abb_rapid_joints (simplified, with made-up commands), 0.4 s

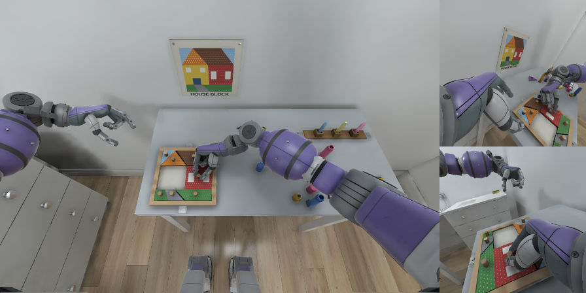R joints 45 21 -60 76 95 -55 -21, 335 70 29, -60 38 -70, 53 85 0, 4, tips 16 31 124, 16 56 127, 6 44 68, -10 42 61. L joints 37 49 -19 64 112 -81 -30, 424 298 136, -38 -66 -64, -87 50 0, 38, tips 15 -10 124, 15 -83 125, 6 -44 74, -10 -40 66. Torso joints 512. Base. Head 0 59. Camera 102 0 592, 52 0 -86, 0 -100 0
T_ROB_R: MoveAbsJ [45.3,21.1,-60.2,75.6,94.8,-55.2,-21.3], v10, fine, tool0;
T_ROB_R: g_MoveTo 3.6;
T_ROB_R: Set_thumb [15.8,31.2,124.2];
T_ROB_R: Set_index [15.9,55.9,126.5];
T_ROB_R: Set_middle [6.2,43.6,68.4];
T_ROB_R: Set_ring [-9.7,41.5,60.9];
T_ROB_L: MoveAbsJ [37.2,49.3,-18.6,64.0,112.0,-81.2,-29.8], v10, fine, tool0;
T_ROB_L: g_MoveTo 38.5;
T_ROB_L: Set_thumb [15.1,-9.8,124.4];
T_ROB_L: Set_index [15.1,-83.0,125.4];
T_ROB_L: Set_middle [6.4,-43.6,73.9];
T_ROB_L: Set_ring [-9.9,-40.0,66.0];
Set_torso [512.2];
Set_base [0.0,0.0,0.0];
Set_head [0.0,58.9];

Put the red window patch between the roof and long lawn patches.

T_ROB_R: MoveAbsJ [45.5,21.7,-60.7,77.2,93.3,-54.6,-19.6], v20, fine, tool0;
T_ROB_R: g_MoveTo 8.4;
T_ROB_R: Set_thumb [15.8,27.2,124.3];
T_ROB_R: Set_index [15.9,58.9,126.5];
T_ROB_R: Set_middle [6.2,43.7,68.4];
T_ROB_R: Set_ring [-9.6,41.5,60.8];
T_ROB_L: MoveAbsJ [37.2,49.3,-18.6,64.0,112.0,-81.2,-29.7], v10, fine, tool0;
T_ROB_L: g_MoveTo 38.6;
T_ROB_L: Set_thumb [15.1,-9.7,124.5];
T_ROB_L: Set_index [15.1,-83.2,125.4];
T_ROB_L: Set_middle [5.7,-43.7,74.1];
T_ROB_L: Set_ring [-9.9,-40.0,66.2];
Set_base [0.1,-0.1,0.0];
